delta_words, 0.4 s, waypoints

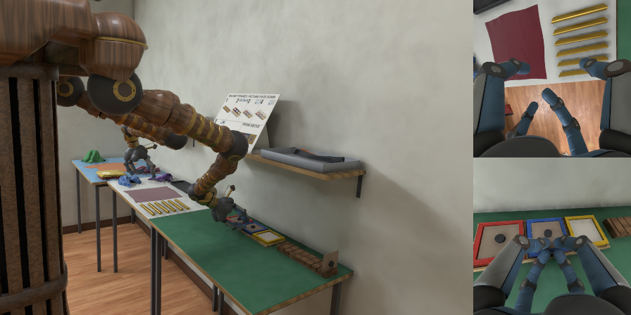R 60 574 1459, 78 58 26, -7 48 -88, 17, tips 0 -18 179, 18 0 179, 0 19 179, -19 0 179. L -518 432 1759, 12 94 32, 94 0 -34, 123, tips 0 83 179, 70 0 179, 0 -60 179, 13 0 156. Base. Camera 627, 1 17 98, 100 -5 0

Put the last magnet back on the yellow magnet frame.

R right 52 up 27 near 104 tipaway 23 cw 8 tipleft 7 close 1t500500500i500500500m500500500r500500500 L right 0 open 1t500500500i500500500m500500500r500500500 B500500500
